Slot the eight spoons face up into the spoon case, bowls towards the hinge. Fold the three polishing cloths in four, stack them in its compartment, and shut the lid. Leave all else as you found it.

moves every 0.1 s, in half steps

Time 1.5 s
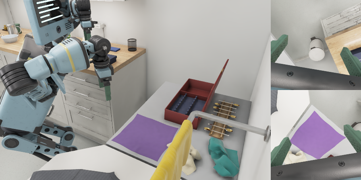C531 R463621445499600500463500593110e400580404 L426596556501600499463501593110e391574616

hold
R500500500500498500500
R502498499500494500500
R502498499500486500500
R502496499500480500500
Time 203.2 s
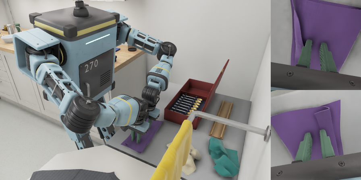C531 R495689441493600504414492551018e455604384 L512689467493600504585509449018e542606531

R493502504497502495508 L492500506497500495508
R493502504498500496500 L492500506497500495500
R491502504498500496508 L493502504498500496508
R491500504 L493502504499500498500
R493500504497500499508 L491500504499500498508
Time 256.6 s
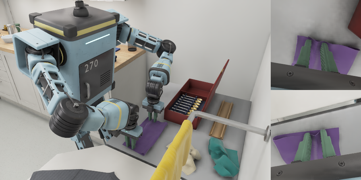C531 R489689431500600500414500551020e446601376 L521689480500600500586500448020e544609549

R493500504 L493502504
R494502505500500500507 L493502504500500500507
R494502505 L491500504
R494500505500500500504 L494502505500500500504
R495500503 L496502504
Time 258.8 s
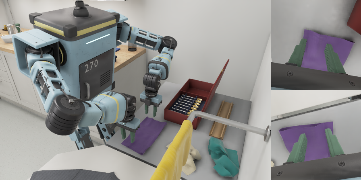C531 R487680433500600500414500551039e445596374 L518679482500600500586500449039e546604550

R500490496 L502498499500492500500
R500482491 L503496496500484500500
R501476488e496478491 L503494496500478500500
R502472486 L504494496500472500500
R504472487500500500506 L504492496500468500500
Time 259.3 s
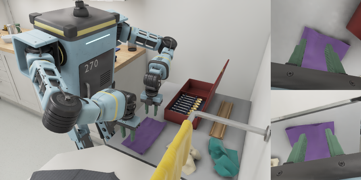C531 R487675431500600500414500551039e444592372 L519678481500600500592500461039e546604550

R514476493 L506492495500466500500
R521482501500500500510 L506492495500466500500
R529490508 L504494496500466500500
R535496512500500500508 L504496496500466500500
R533500513 L504498496500466500500
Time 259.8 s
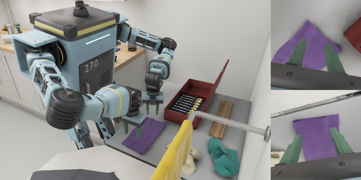C531 R494670431500600500414500551061e447590374 L521676480500600500600500497039e545606550

R528500511 L505500493500468500503
R520500508 L505502493499468498500e500502496
R513500504 L504504496500466500500
L504506494500466500500
L504506494500466500500
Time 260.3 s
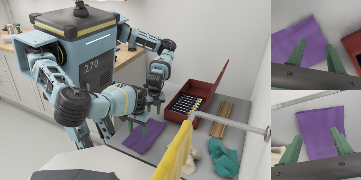C531 R498670433500600500414500551061e451591376 L522677478500600500596500529042e545608550

R500500500 L504506496500466500500
L504504496500468500503
L504504496502468499500
L504506494502466499504
L504506494499466498500
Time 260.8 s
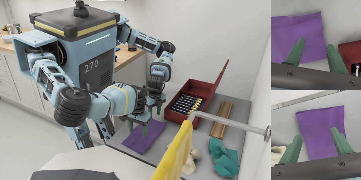C531 R499670433500600500414500551061e451591376 L523678476500600501581500558046e543611549

L504506496499466498500
L504504496500466500500
L506504495500468500500e498502496
L504504496500472500500
L503504496500476500503
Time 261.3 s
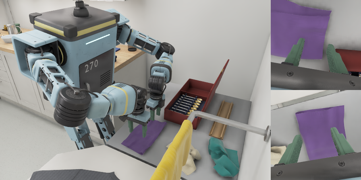C531 R499670433500600500414500551061e451591376 L525679475500600500560500580046e542613549

L501504497500482500500
L501502497500488500500
hold
hold
hold
L500506500498500501500
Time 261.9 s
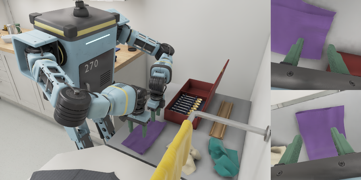C531 R498670433500600500414500551061e451591376 L525680475500600500551500586049e542614548

L501512502
L502520504498500501500
L501528502496500502500
L501530502496500502500
L501524502
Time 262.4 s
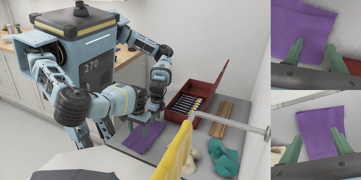C531 R498670433500600500414500551061e451591376 L525686475499600498551503586049e541617550

L500518500498500501500
L500514500
L500510500
L500506500
L500504500
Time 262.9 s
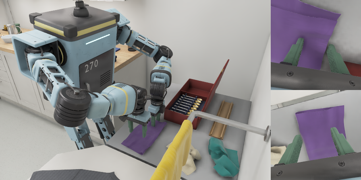C531 R498670433500600500414500551061e451591376 L525689475498600497551503586049e540618550

L500502500500500500497
L499502498
L498502496500500500490
L496502496
L495502494498500501483
L494502492
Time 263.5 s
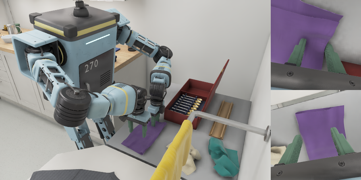C531 R498670433500600500414500551061e451591376 L525689474498600496551504586033e540618550

L496502493498500501490
L496502493498500501490
L497502495498500501494
L496502493
L496502493498500501492
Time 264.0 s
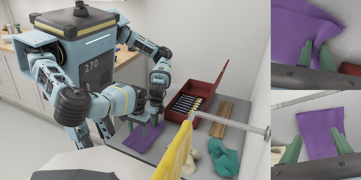C531 R498670433500600500414500551061e451591376 L523689472497600495551506586017e539619549

L496502493496500504500
L496504493496500504496
L497502495495500503500
L496502496495500503500
hold
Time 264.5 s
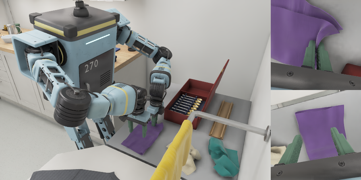C531 R498670433500600500414500551061e451591376 L523689471495599490551511585006e539620550

L496502497
L497502499498500501490
hold
L500502500
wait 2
L500500500502500499500
